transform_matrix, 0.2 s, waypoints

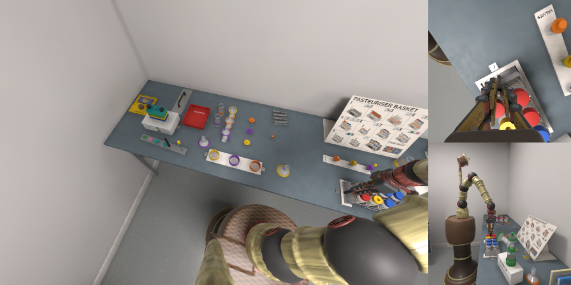R 410 -420 98, 0 0 -100, 91 -42 0, 11. Base. Camera 37 206 896, 45 15 -88, 30 -95 0
matrix: 0.420 0.907 0.000 0.410 0.907 -0.420 -0.003 -0.420 -0.003 0.001 -1.000 0.098; gripper: 0.011
base: 0.000 0.000 0.000

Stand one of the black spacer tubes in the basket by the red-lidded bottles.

matrix: 0.411 0.912 -0.002 0.410 0.912 -0.411 -0.001 -0.420 -0.002 -0.001 -1.000 0.097; gripper: 0.019
